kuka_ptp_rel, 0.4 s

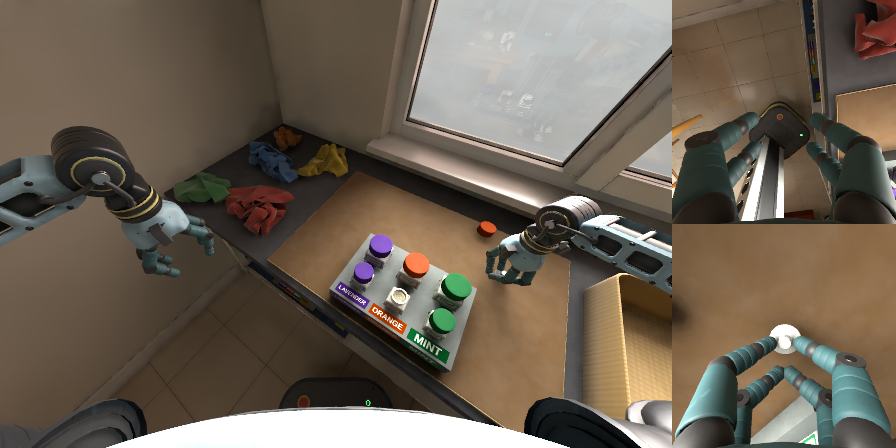R joints 44 85 -60 107 -98 75 18, 397 -423 47, 0 0 -100, -100 -7 0, 16, tips 19 -15 131, 19 18 131, -19 6 130, -19 -6 130. L joints 81 81 -73 129 -86 97 1, 365 295 193, 0 0 -100, 68 -73 0, 51, tips 19 34 131, 19 -34 131, -19 -34 131, -19 34 131. Torso joints 636. Base. Head 0 51. Camera 129 -1 580, 63 0 -78, 0 -100 0

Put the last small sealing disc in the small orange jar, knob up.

R: PTP_REL {A1 5.58, A2 -1.27, A3 6.03, A4 12.37, A5 4.07, A6 11.87, A7 12.57}
R: GRIP(1.6)
L: PTP_REL {A1 0.00, A2 -0.16, A3 -0.02, A4 -0.09, A5 -0.04, A6 0.05, A7 0.06}
L: GRIP(51.5)
